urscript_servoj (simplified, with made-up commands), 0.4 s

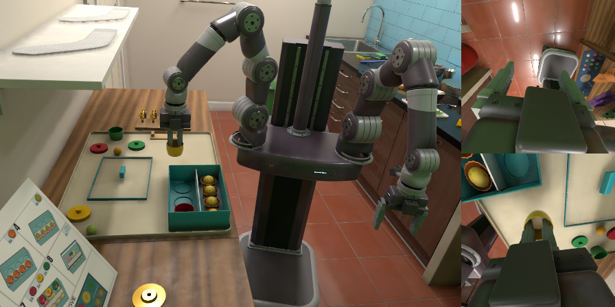R joints 60 -6 18 124 -1 43 -75, 188 -420 108, -1 -1 -100, 27 -96 1, 19. L joints 16 9 24 118 0 29 -16, 351 272 26, 0 0 -100, 0 -100 0, 94. Torso joints 594. Base. Camera 1191 -151 681, -86 -7 -50, -13 99 8
right: servoj([1.0510, -0.1024, 0.3073, 2.1721, -0.0222, 0.7583, -1.3036])
right: rq_move(204)
left: servoj([0.2778, 0.1541, 0.4149, 2.0595, -0.0013, 0.5136, -0.2767])
left: rq_move(0)
set_torso([0.594])
set_base([0.000, 0.000, 0.0000])

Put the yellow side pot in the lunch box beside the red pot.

right: servoj([0.7170, -0.0346, 0.2663, 2.0557, -0.0048, 0.8492, -0.9832])
right: rq_move(198)
left: servoj([0.2785, 0.1549, 0.4147, 2.0587, 0.0005, 0.5145, -0.2790])
set_base([0.000, 0.000, 0.0002])
